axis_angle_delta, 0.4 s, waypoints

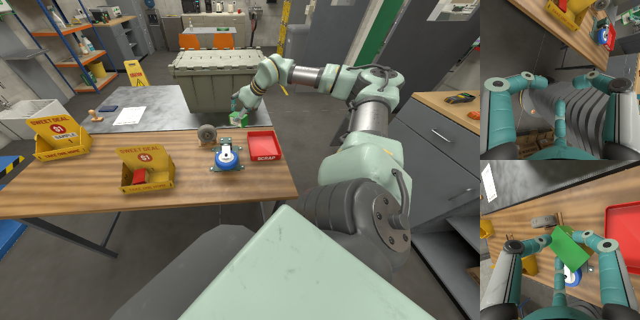R 538 -493 1034, 56 12 -82, -81 -14 -57, 42, tips 0 -23 147, 28 15 148, -29 15 148. L 403 251 1078, 21 -68 -71, 20 -68 71, 43, tips 0 29 133, 25 -15 132, -26 -15 133. Base. Head -45 47. Camera 81 -57 1408, 48 -48 -73, -70 -71 0

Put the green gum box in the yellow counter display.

right position: -1.7 16.2 5.4; rotation: -0.05 0.11 -0.99 22.3; gripper: 2.7; thumb: 0.0 0.0 0.0; index: -0.5 -0.1 -0.1; middle: 0.5 -0.1 -0.1
left position: 0.1 0.1 0.0; rotation: -0.48 0.87 0.10 0.1; gripper: 4.3; thumb: 0.0 0.0 0.0; index: 0.0 0.0 0.0; middle: 0.0 0.0 0.0
base: 0.0 0.0 0.0
